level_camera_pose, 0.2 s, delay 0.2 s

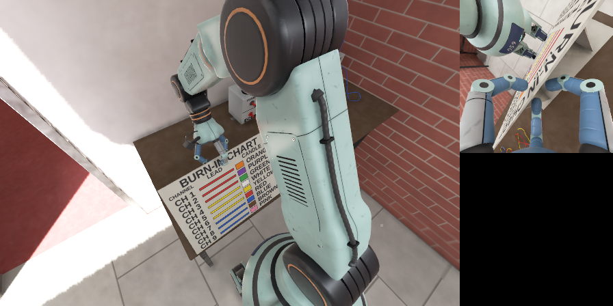R -32 511 335, 32 84 -44, -49 54 68, 31, tips 0 -23 133, 21 12 133, -21 12 133. Base. Head -28 54. Camera 749, 0 81 59, 100 0 0
R492628334532584456451554568031t500500500i500500500m500500500 B500500500 E500500

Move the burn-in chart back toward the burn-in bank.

R492628333531584456451554568029t500503500i498499500m502499500
